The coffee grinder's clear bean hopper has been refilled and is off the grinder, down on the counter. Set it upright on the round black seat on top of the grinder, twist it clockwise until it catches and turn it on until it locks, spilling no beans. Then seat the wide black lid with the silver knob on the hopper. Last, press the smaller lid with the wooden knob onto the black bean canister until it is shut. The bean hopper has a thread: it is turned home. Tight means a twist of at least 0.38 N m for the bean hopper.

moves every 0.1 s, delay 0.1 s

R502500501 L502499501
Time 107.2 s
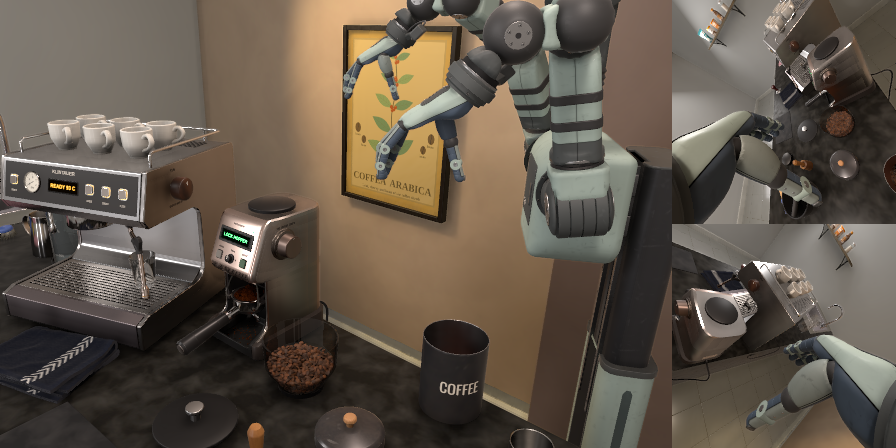C521 R520536530500600500403500523081t513490603i518589604m503590605r489590602e599511553 L531549422500600500598500478081t513510603i518411604m503411605r489410602e591503464

L500503502500501501500t500497501i500503501m500504500r500504500
L498508503500503502500t500493501i500507501m500507500r500507500e500500498
L493519505501506503500t500490501i500510501m500510500r500510500
L489531507502510505500t500489500i500511500m500511500r500511500
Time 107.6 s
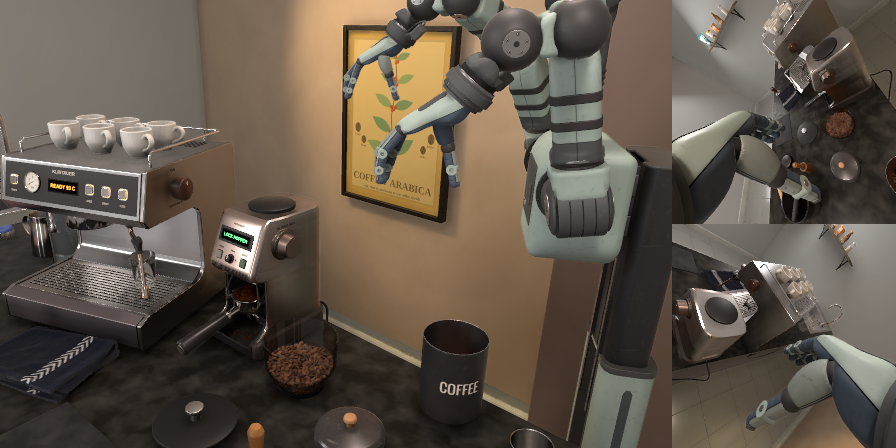C521 R520536530500600500403500523081t513490603i518589604m503590605r489590602e599511553 L530551423498600500597502475078t513506604i518416606m503415605r490415602e591503464

L483544510503514507500t500489500i500510500m500511500r500511500
L478553511504517509500t500489500i500511500m500512500r500511500e476510477
L475559513505518509500t500489500i500511500m500512500r500511500e475514466
L473560514505519509500t500489500i500511500m500511500r500511500
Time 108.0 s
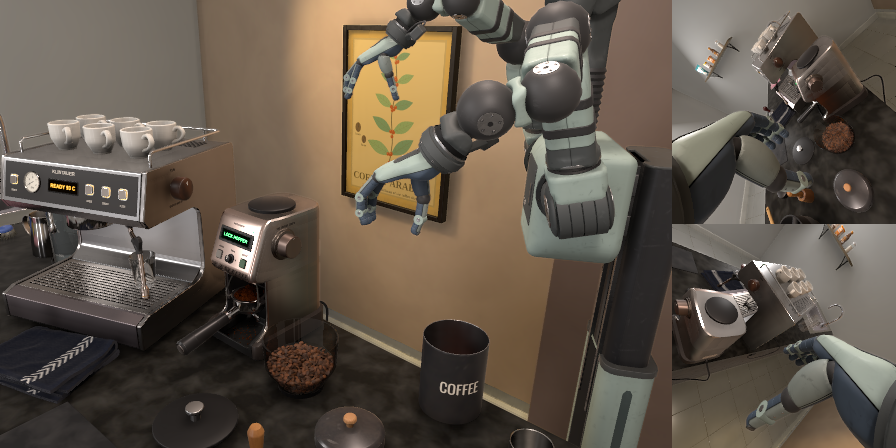C521 R519536530500600500403500523081t513490603i518589604m503590605r489590602e599511553 L521571426488599506589513456051t513493605i518429606m503429605r490428602e584505459

L473559514506519509500t500488499i500505500m500503500r500505500
R502499502 L472559514507519509500t500501500i500501500m500501500r500501500e468536450
L471559515507519509500t500501500i500502500m500502500r500502500e470545449
L471559515507518509500t500499500m500501500e472554450
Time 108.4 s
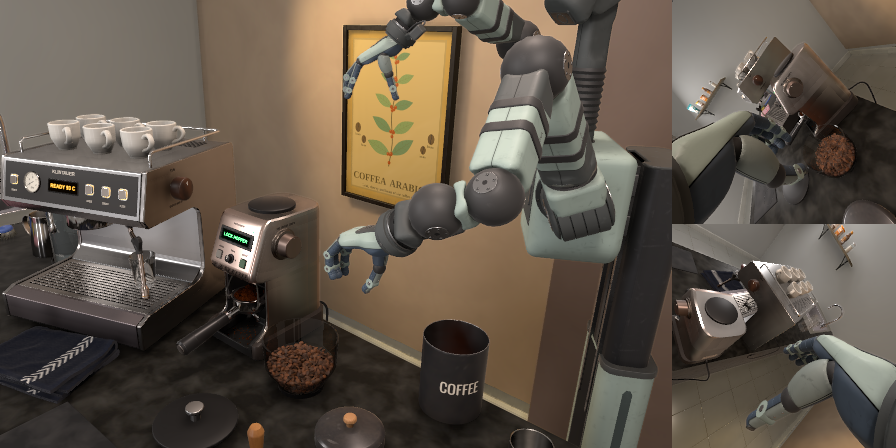C521 R519536530500600500403500523081t513490603i518589604m503590605r489590602e599511553 L509597432480596519572528436036t513484604i518436606m503435605r490435602e571516440

L475555514506515507500t501481496i500512498m500505499e476557457
L480547511505512505500t500499500i500501500m500501500e480554468
L488535508503508503500t500502500m500501500
L496523505
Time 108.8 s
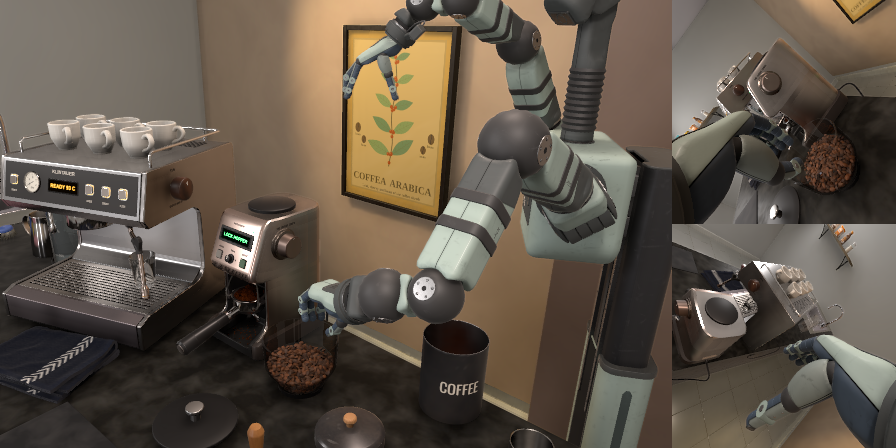C521 R519536530500600500403500523081t513490603i518589604m503590605r489590602e599511553 L498619437477592532554539425024t513477603i518442605m503439605r490438602e561538423

L500512503501501501500
hold
hold
hold
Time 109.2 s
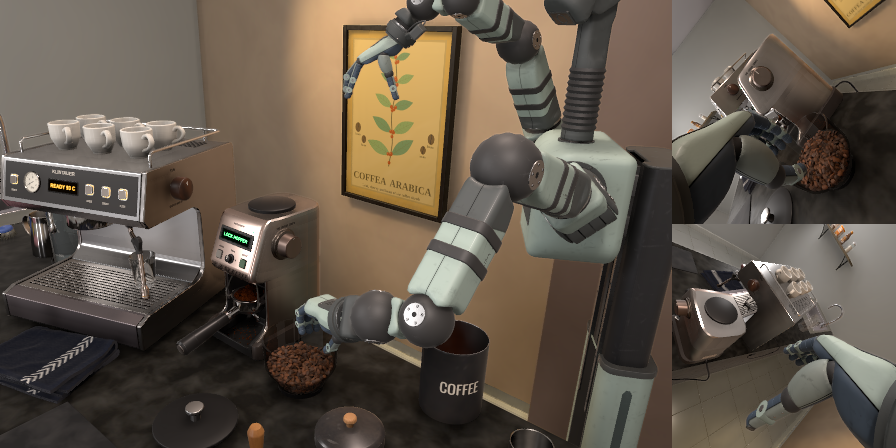C521 R520536530500600500403500523081t513490603i518589604m503590605r489590602e599511553 L497624438477592533552540425032t513483604i518439606m503438605r490438602e559546420

hold
hold
hold
L503498502
hold
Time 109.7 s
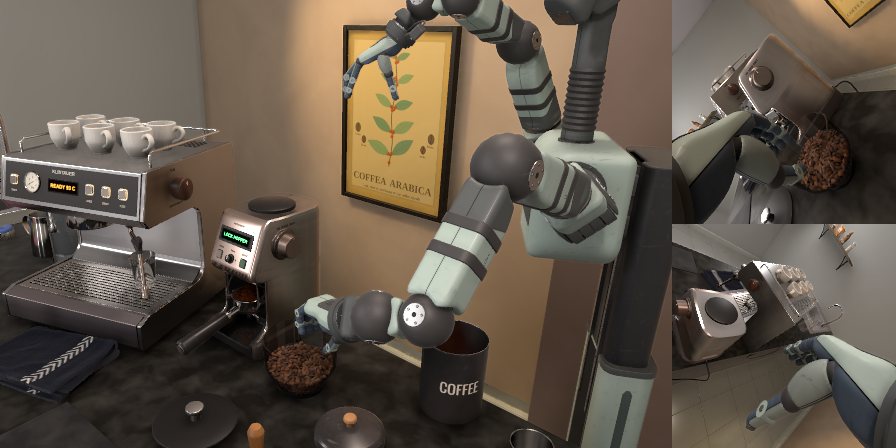C521 R519536530500600500403500523081t513490603i518589604m503590605r489590602e599511553 L497624438477592533552540425032t513483604i518439606m503438605r490438602e559546420

L503498502
hold
hold
L502506499t500499501i500502500m500502500r500502500
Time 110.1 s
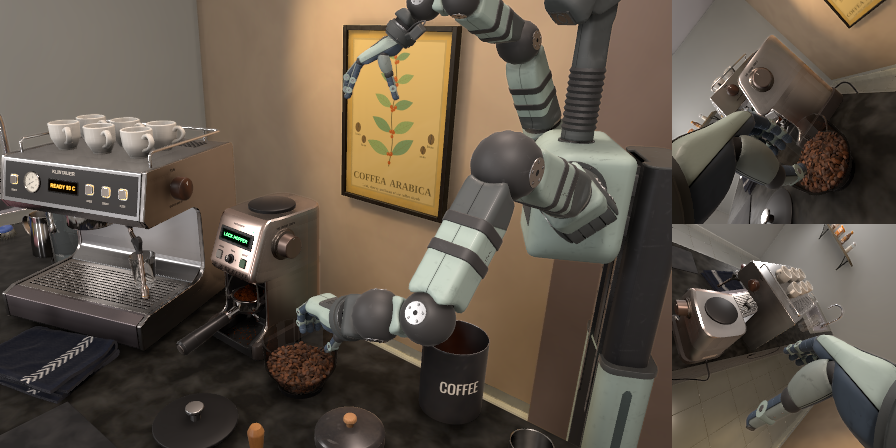C521 R519536530500600500403500523081t513490603i518589604m503590605r489590602e599511553 L498624438477592533552540425032t513483604i518439606m503438605r490438602e559545421

L503513497t500496500i500506500m500505500r500505500
L502521498r500505500
L501524500t500495500i500505500m500505500r500505500
L501523500t500496500
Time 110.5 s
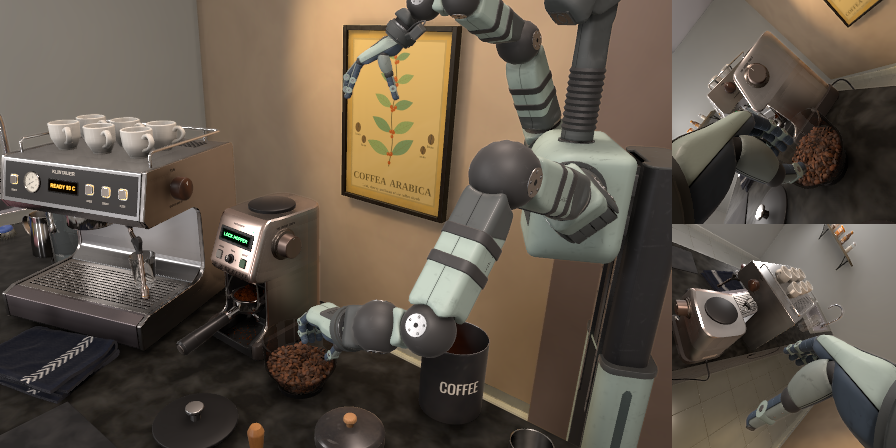C521 R520536530500600500403500523081t513490603i518589604m503590605r489590602e599511553 L498629437477592533552540425025t513480604i518443606m504442605r490441602e558549419

L501517501t500501500m499500500r500502500
L502509501t501491498i500506498m500503499
Lt500499500i500500499m500501500
L502499501t500496499i500502499
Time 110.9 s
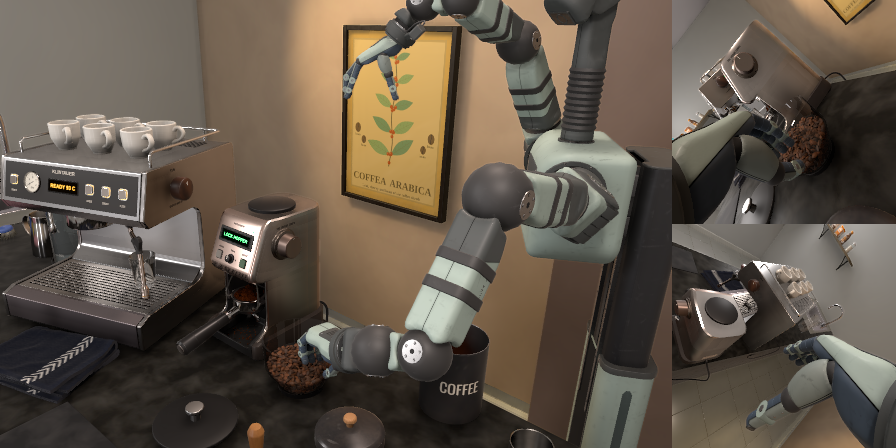C521 R519536530500600500403500523081t513490603i518589604m503590605r489590602e599511553 L498637437477592533552540425020t513477604i518447605m503444605r490444602e557555418

Lt501489497i500507498m500503499r500506500
Lt499500501i500501501m500502500r500503500
Lt499499501i500501501m500504500r500505500
Lt499502502i500500502m500503501r500505500
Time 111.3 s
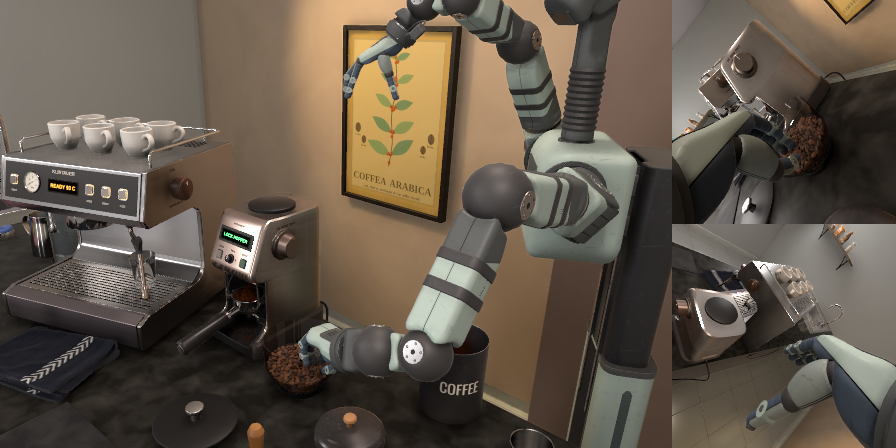C521 R520536530500600500403500523081t513490603i518589604m503590605r489590602e599511553 L498637437477592533552540425007t514469602i518452604m503448604r490448602e557555418

Lt500498501i500503501m500504501r500505500
Lt500496500i500505500m500505500r500505500
Lt500495500i500506500m500505500r500500499
Lt500495500i500506500m500506500
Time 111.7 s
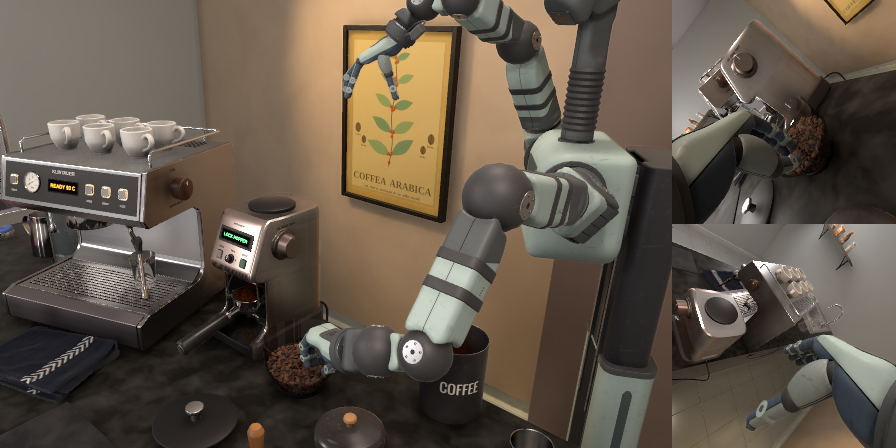C521 R519536530500600500403500523081t513490603i518589604m503590605r489590602e599511553 L498637437477592533552540425006t513470605i518453606m503452606r489452603e557555418

Lt500497499m500502499r500502499
Lt502481492i499512494m500504497r500502499
Lt504469482i498518490m501506495r501503499
Li498515491r501504499
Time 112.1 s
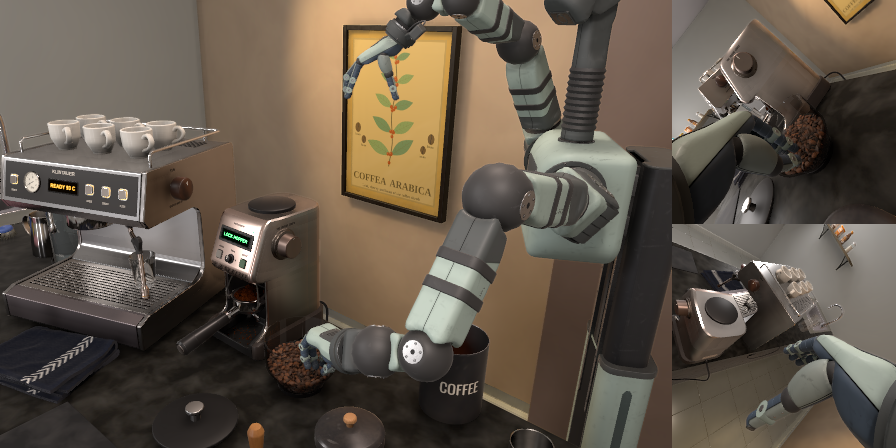C521 R519536530500600500403500523081t513490603i518589604m503590605r489590602e599511553 L498637437477592533552540425000t512469605i518457606m503456605r489452602e557555418

Lt504471484i498516491m501508496r501504498
Lt504473486i498518491m500509496
Lr500505498
Lt504472485m500509496r500504498
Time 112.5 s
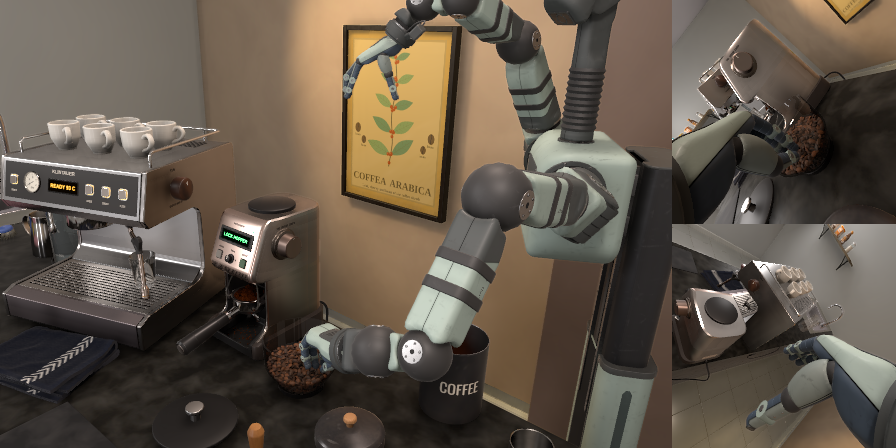C521 R519536530500600500403500523081t513490603i518589604m503590605r489590602e599511553 L498637437477592533552540425000t513466603i518456605m504455605r490452602e557555418

L502498500t505469481i498520489m500510495
R502500501 Lt505465478i499523487m501511494r500505498
Lt506464475i498524486m501512493
Lt506463475
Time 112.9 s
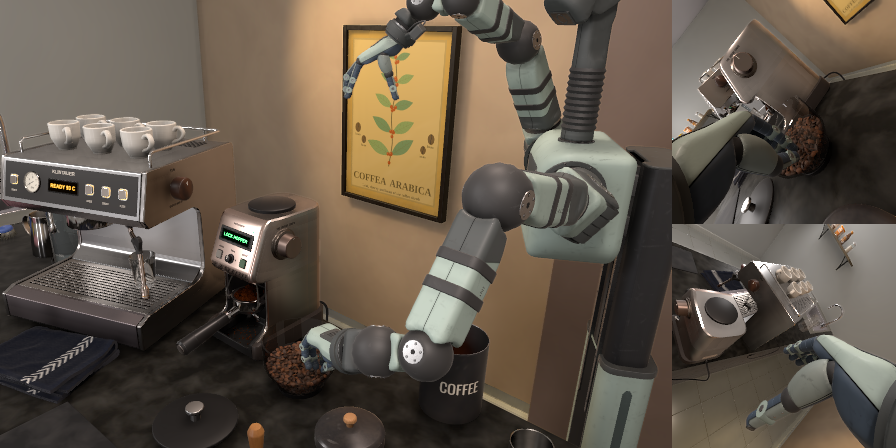C521 R519536530500600500403500523081t513490603i518589604m503590605r489590602e599511553 L498637437477592533552540425000t513466604i518456605m503456605r490453601e557555418

Lr501505498
L501494501
L502489501
L503478502500499500500
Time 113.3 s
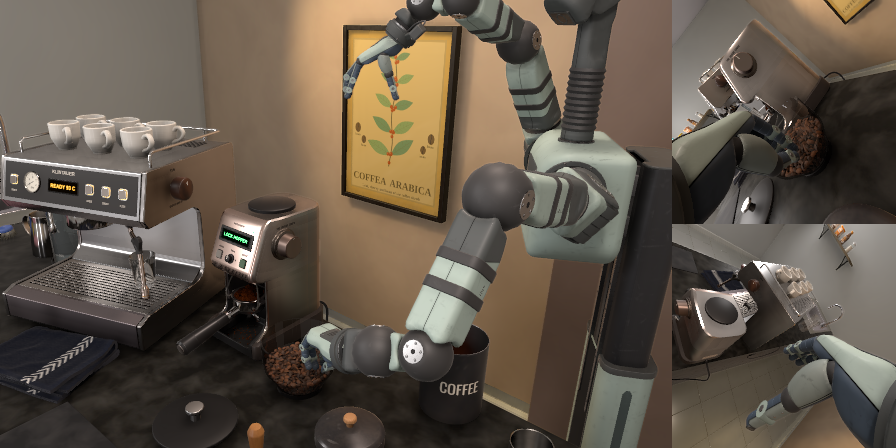C521 R519536530500600500403500523081t513490603i518589604m503590605r489590602e599511553 L498637437478592533552540425000t513466604i518456605m502456604r490454601e557554418

L504465503500497500500
L504453503500496501500
L505447504501495501500
L506445504501494501500
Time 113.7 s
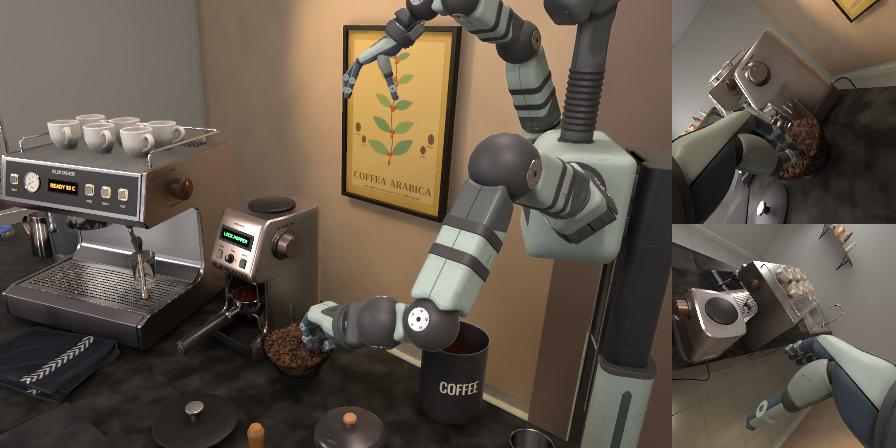C521 R519536530500600500403500523081t513490603i518589604m503590605r489590602e599511553 L499624437477592531555539426000t514466604i518456605m502457604r490455601e559543421

L506445504500493500500
L506445504500492500500
L505444504500492500500
L506445504501493501500
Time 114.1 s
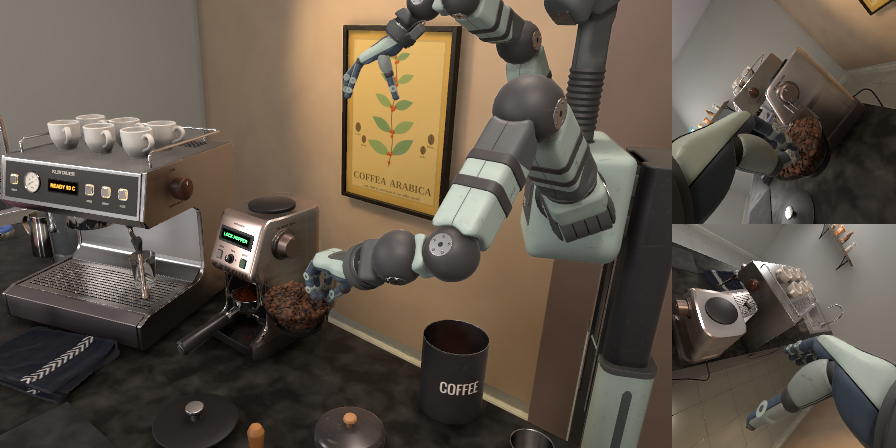C521 R519536530500600500403500523081t513490603i518589604m503590605r489590602e599511553 L500602438473592529562539432000t514466604i518456605m502457604r490455601e568526429

L506445504501493501500
L505445506500492500500e519476526
L504445508500492500500e517478530
L502449517500492501500e519480530
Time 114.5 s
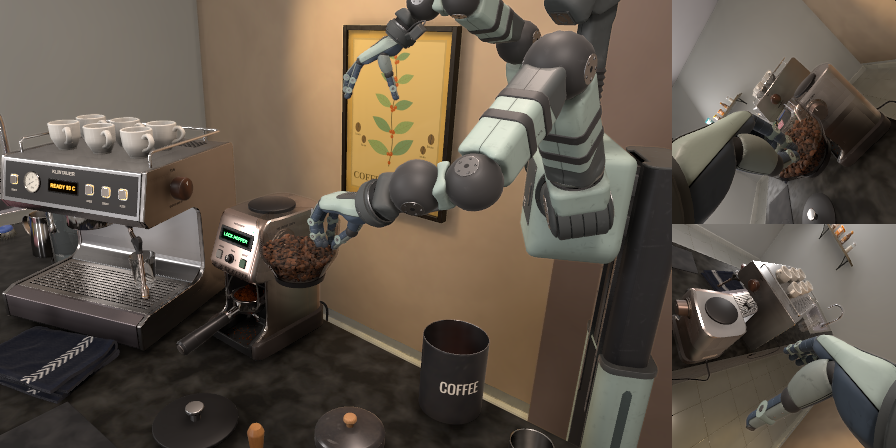C521 R520536530500600500403500523081t513490603i518589604m503590605r489590602e599511553 L501579440470592526570539440000t514466604i518456605m502457604r490455601e578513439

L498455529500491501500e522481532
L495466541500490501500e517484540
L492479550500491501500e509489547
L490491555500491500500t504463475i498525485m502510494r500503499
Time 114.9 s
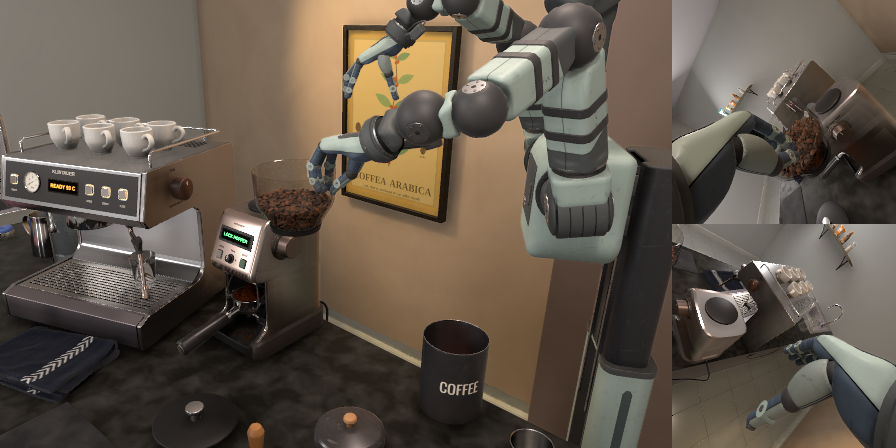C521 R520536530500600500403500523081t513490603i518589604m503590605r489590602e599511553 L499561450467592522577539449000t514466604i518456605m502457604r490455601e586505454

L488497556501492500500
L487499556501492501500
L488499556500492501500
L490500552500493501500
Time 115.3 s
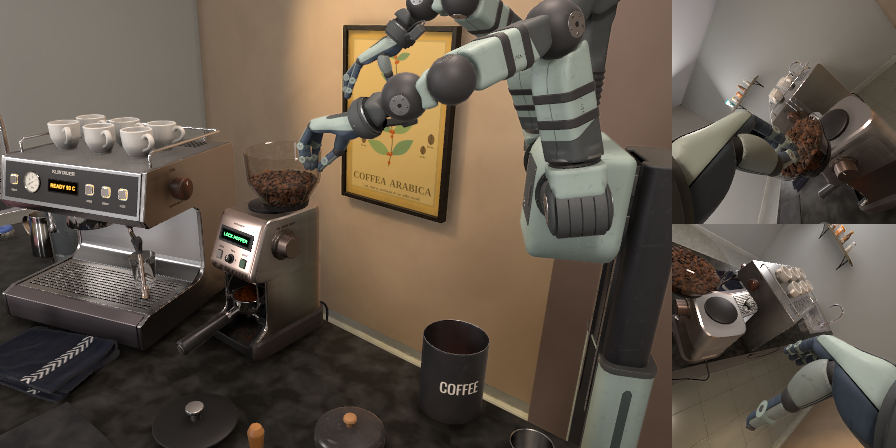C521 R519536530500600500403500523081t513490603i518589604m503590605r489590602e599511552 L493559473465592518582539459000t513466604i517456605m504456604r490455601e587504475

L492502546500494501500
L494505533500495501500
L497507518
L500505506
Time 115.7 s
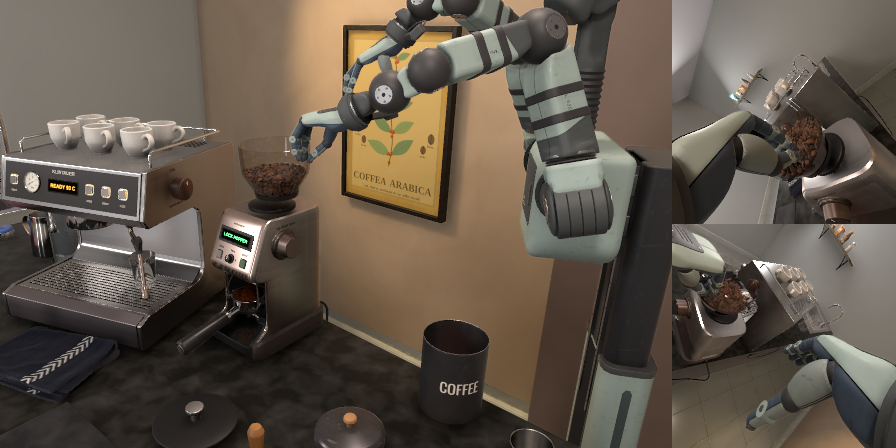C521 R520536530500600500403500523081t513490603i518589604m503590605r489590602e599511552 L488561492464592514586539466000t513466604i517456605m505456604r490455601e588507492

hold
L502498499501500502500
hold
Li498525485m500510495
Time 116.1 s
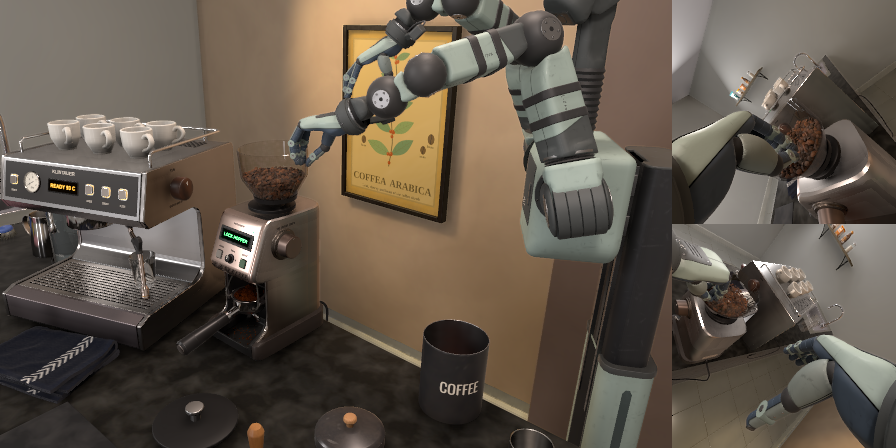C521 R519536530500600500403500523081t513490603i518589604m503590605r489590602e599511552 L487563493463592515586540467000t513466604i517456605m505456604r490455601e588508493

hold
hold
L502499500
L502499500
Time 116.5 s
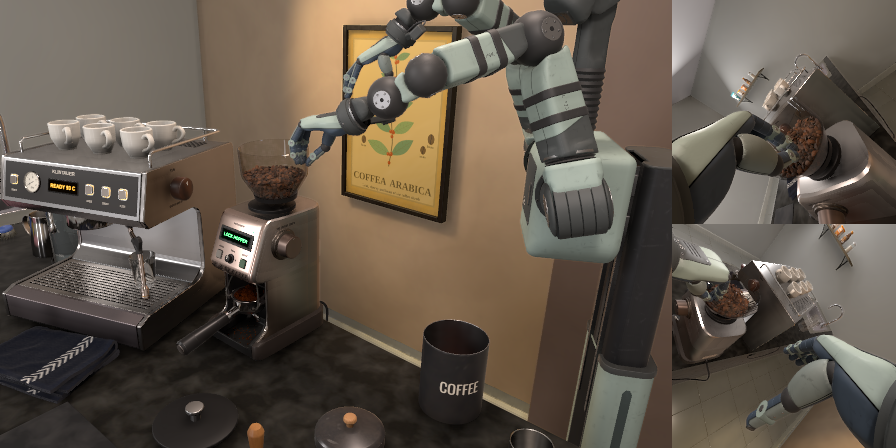C521 R519536530500600500403500523081t513490603i518589604m503590605r489590602e599511552 L487562493463592515586540467000t514466604i518456605m507456605r490455601e588508493

hold
hold
L500499503498500500500
L498500506497500499500
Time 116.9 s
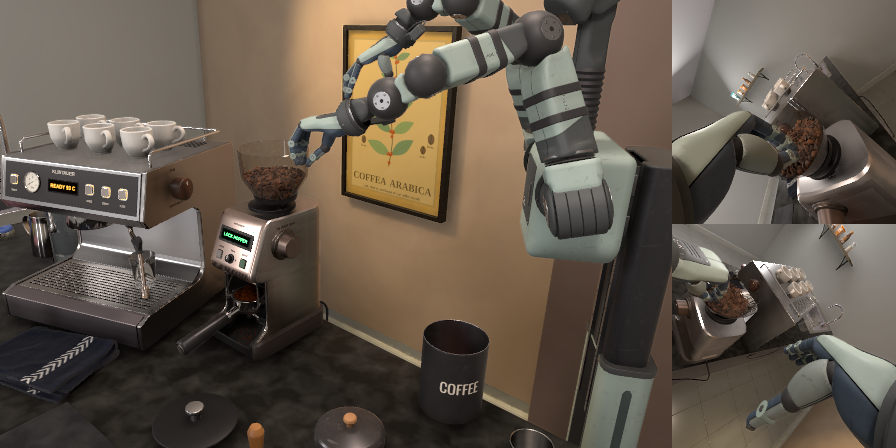C521 R519536530500600500403500523081t513490603i518589604m503590605r489590602e599511552 L487563493463592515586540467000t514466604i518456605m507456605r490455601e588508493

L497502507497500498500e496501499
L498502506498500499500e496499496
L500503503499500500500m497511494r501505498e496500497
L502504501499500500500
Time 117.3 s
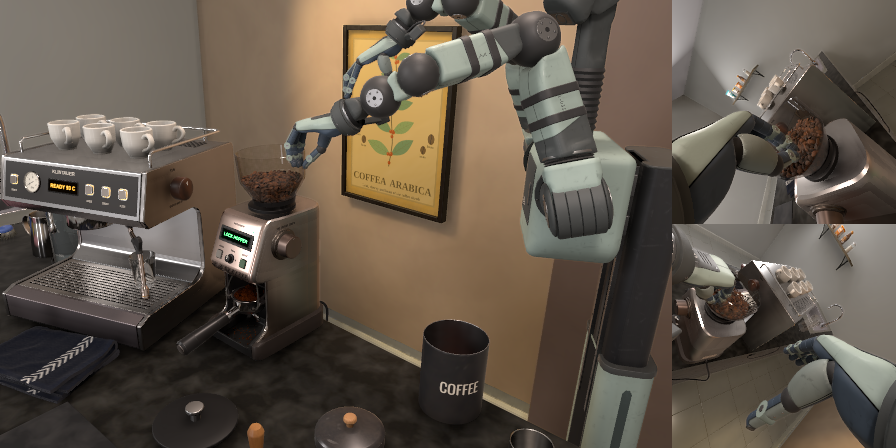C521 R519536530500600500403500523081t513490603i518589604m503590605r489590602e599511552 L485564495466593511587536465000t514466604i518456605m507456605r490454601e587508493

L502505500
L503504501500501500500
L501502498500505501500
L500501495500510501500
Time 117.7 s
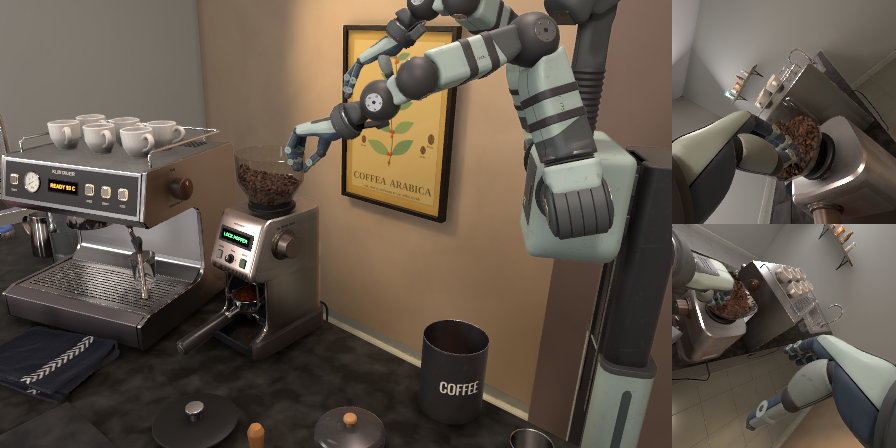C521 R520536530500600500403500523081t513490603i518589604m503590605r489590602e599511552 L486566495466593511586535464000t514465604i518456605m506457605r490457601e586508493

L498501491500516500500t505463475i498525486r500502499
L496501489500520500500e471502466
L495500488500522500500
L494499489500522500500
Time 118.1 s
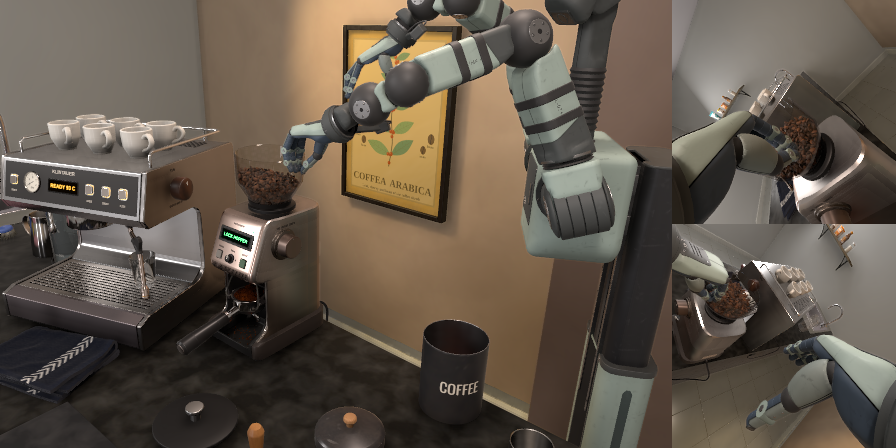C521 R520536530500600500403500523081t513490603i518589604m503590605r489590602e599511552 L484566491469593518575536445000t515465603i517456606m506457605r490456601e579508482

L494499490500521500500
L494499491500521501500
L493499492500521501500
L492499492501522500500e466530457
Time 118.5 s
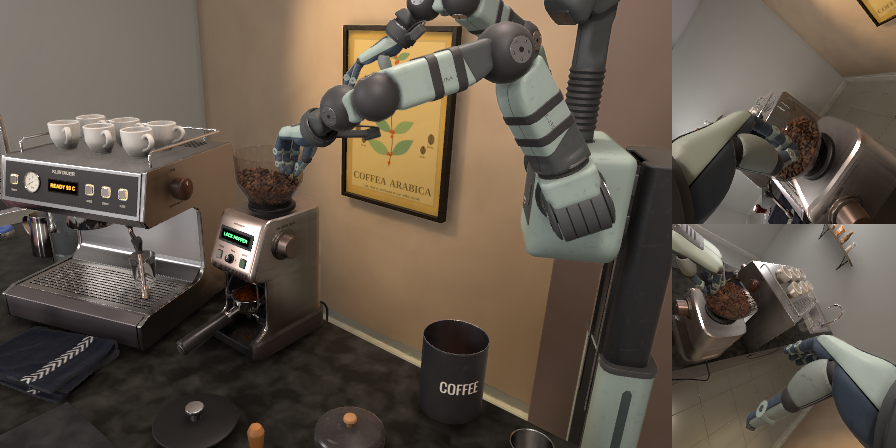C521 R520536530500600500403500523081t513490603i518589604m503590605r489590602e599511553 L482567487477594526555535424000t515465603i517456606m506457605r490456601e567512466

L491499493501522500500e466538454
L490499494500520501500e465546456
L491498495500517501500e469551466
L494497496500513501500e474548476
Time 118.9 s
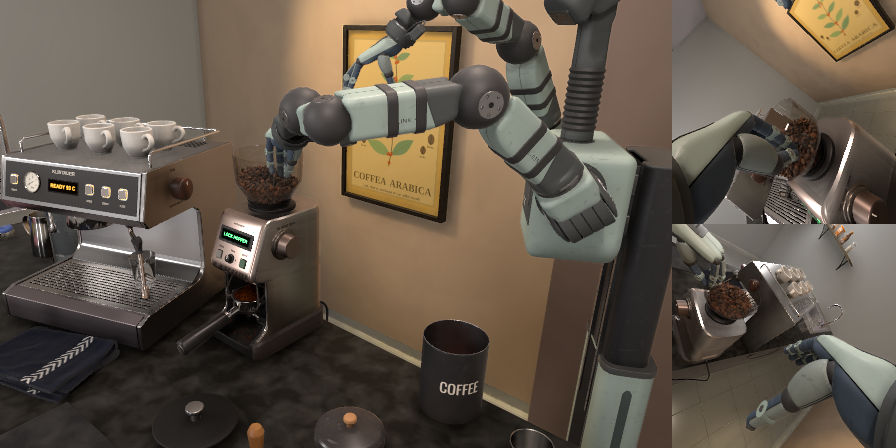C521 R519536530500600500403500523081t513490603i518589604m503590605r489590602e599511553 L478567485486594532529535411000t515465603i517455606m506457605r490456601e554527448

L498497497
L501497499501502501500
L504497502
hold
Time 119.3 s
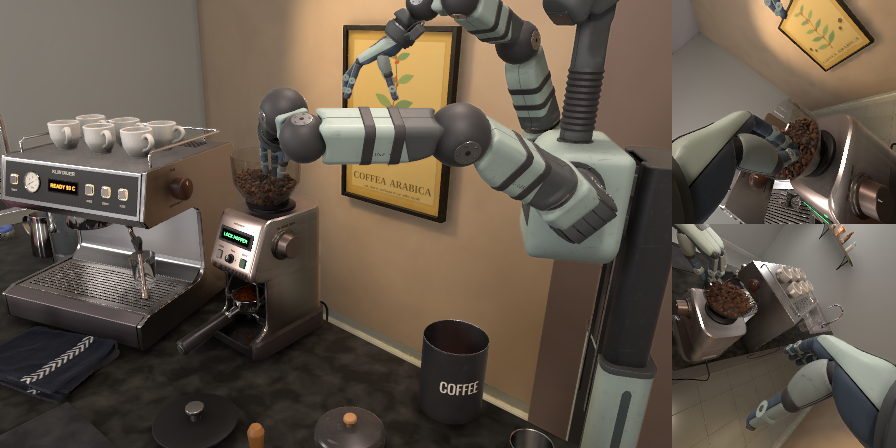C521 R519536530500600500403500523081t513490603i518589604m503590605r489590602e599511553 L476567483489594533521535409000t515465603i517455606m506457605r490456601e548539442

hold
hold
hold
L503499502
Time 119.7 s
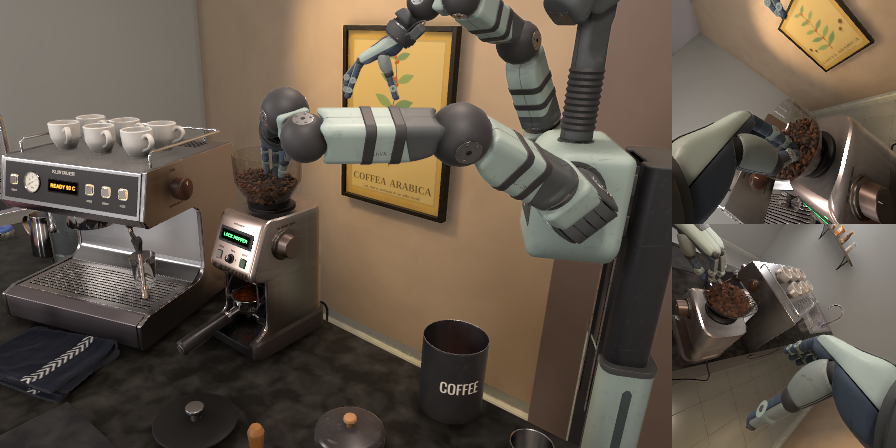C521 R519536530500600500403500523081t513490603i518589604m503590605r489590602e599511553 L476567483489594533521535409000t515465603i517455606m506457605r490456601e548539442

L504499503
L504498503
hold
hold
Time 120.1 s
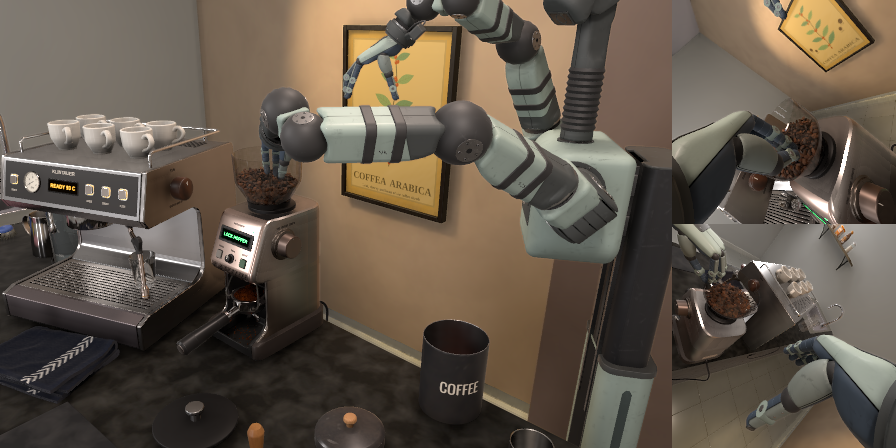C521 R519536530500600500403500523081t513490603i518589604m503590605r489590602e599511553 L476567484489594534521535409000t515465603i517455606m506457605r490456601e548538442

hold
L505494502501499500500
L508490505501497500500
L511491509501492500500e520467511
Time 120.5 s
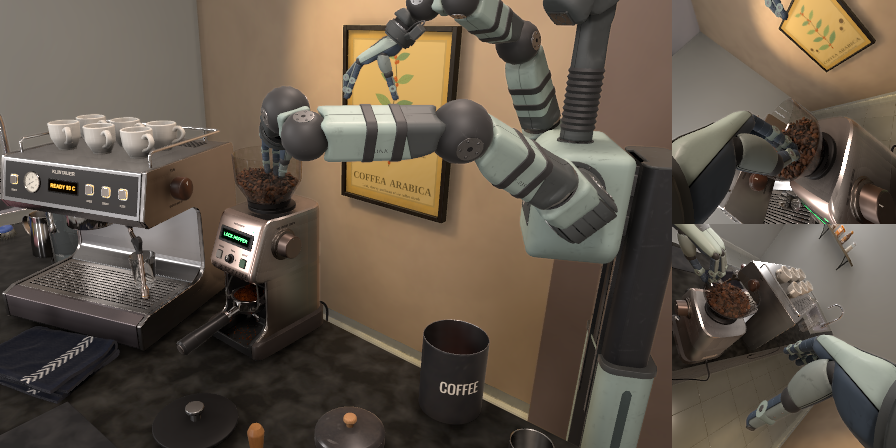C521 R519536530500600500403500523081t513490603i518589604m503590605r489590602e599511553 L477566484489594534523535409000t515465603i517455606m506457605r490456601e548538442

L513495510500485500500e531453520
L514497509500480501500e536452529
L515498510500476501500e538458538
L514499511501473500500e539464543
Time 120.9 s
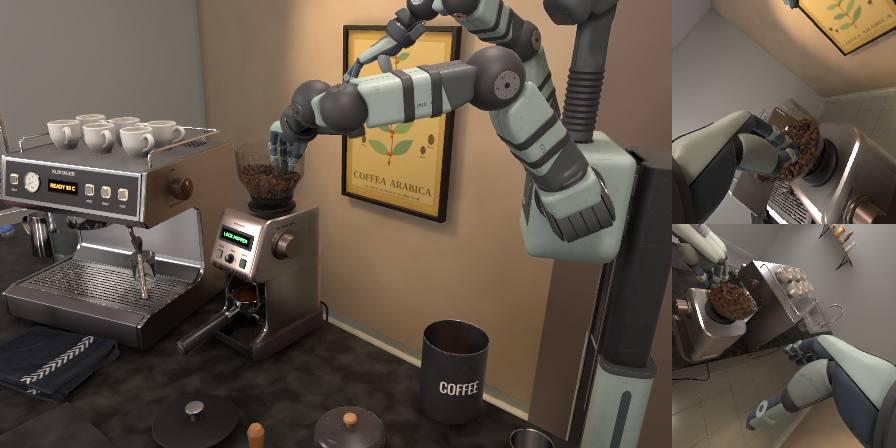C521 R520536530500600500403500523081t513490603i518589604m503590605r489590602e599511553 L480564487482594530542535417000t515465603i517456606m506457605r490456601e560520451

L513499513501471500500e540471546
L511499515500471500500e538478547
L510499516500471500500e536486550
L509498516500473501500e533493548
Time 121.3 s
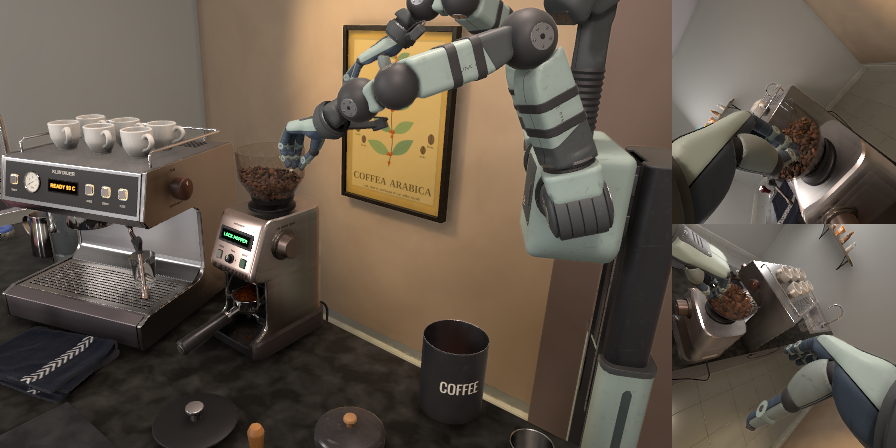C521 R519536530500600500403500523081t513490603i518589604m503590605r489590602e599511552 L484565492472594520573535441000t515465603i517455606m506457605r490456601e577507470

L507498514500477501500e527498537
L505498510500483501500
L503499504501491501500
L501499500500497501500
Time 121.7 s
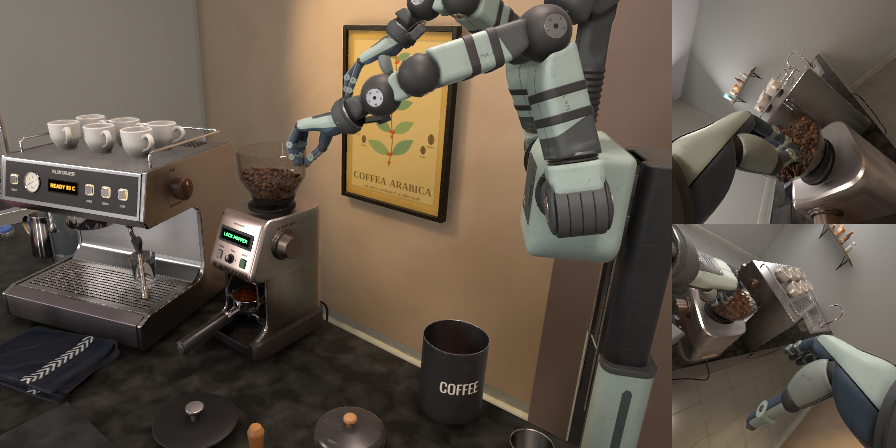C521 R520536531500600500403500523081t513490603i518589604m503590605r489590602e599511552 L486564497466594511587535465000t515465603i517455606m506457605r490456601e588505487

hold
hold
hold
L503499502499500500500
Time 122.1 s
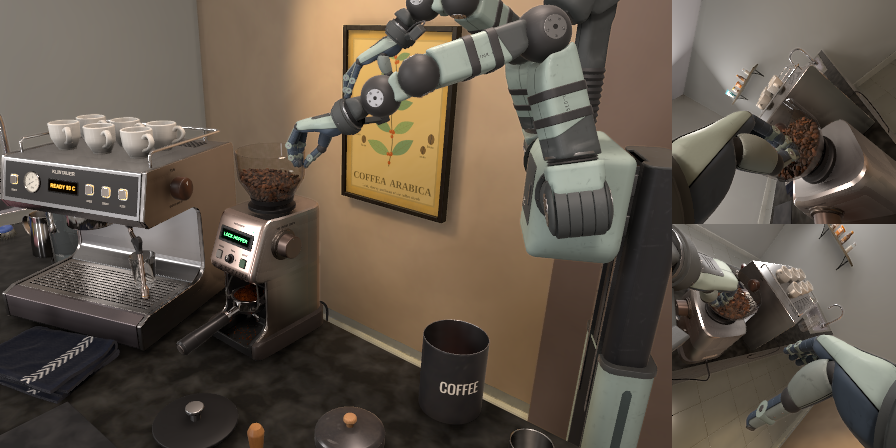C521 R519536530500600500403500523081t513490603i518589604m503590605r489590602e599511552 L486565496466594510587535466000t515465603i517455606m506457605r490456601e589506488

L502501503498500498500
L501503502
L501503501
L501503500
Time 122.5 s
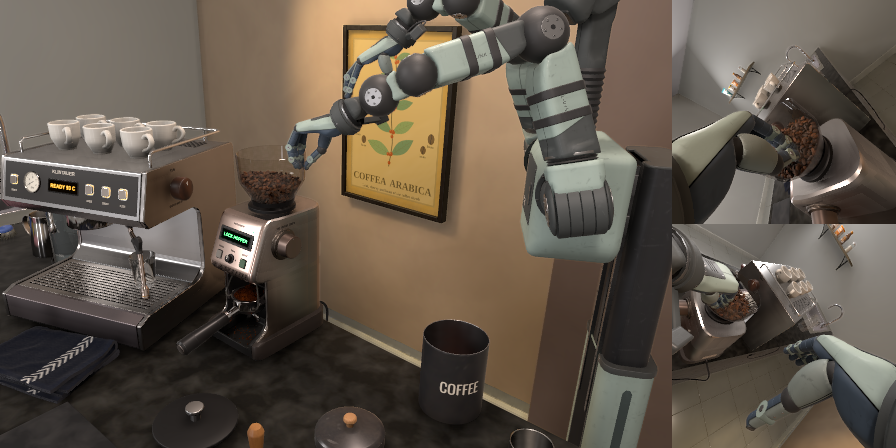C521 R520536530500600500403500523081t513490603i518589604m503590605r489590602e599511552 L486566497469595509588532465000t515465603i517455606m506457605r490456601e588506489

L502503501500501500500
L502503499500504500500
L501503496499508500500
L500503493500512500500
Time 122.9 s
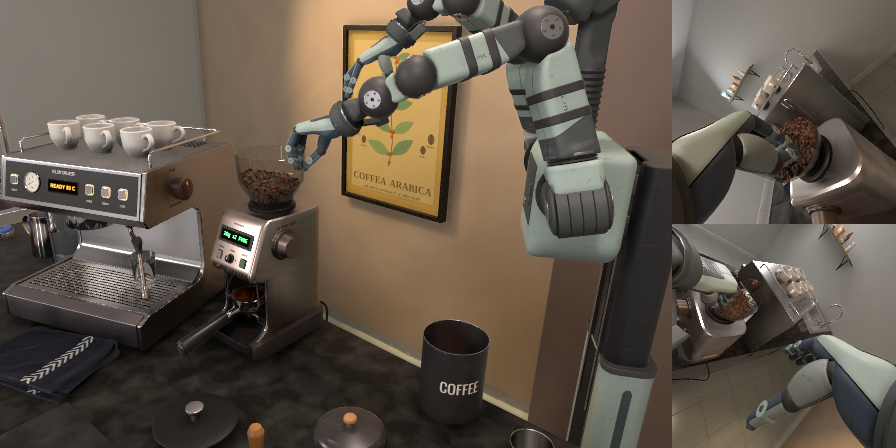C521 R520536530500600500403500523081t513490603i518589604m503590605r489590602e599511552 L486566496468594510586533462000t515464603i517455606m506457605r490457600e587506488

L499503492500516500500
L498502490500519500500
L497502489499522500500
L495502488500524500500
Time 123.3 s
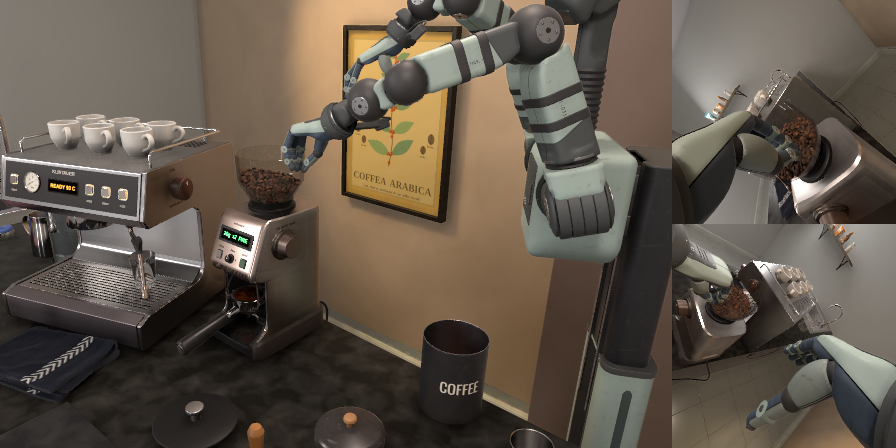C521 R520536530500600500403500523081t513490603i518589604m503590605r489590602e599511552 L485566493472594517576533443000t515464603i517455606m506457605r490457600e581506477

L494501489500524500500
L493501489500524500500
L492501490500524501500
L490500490500523501500
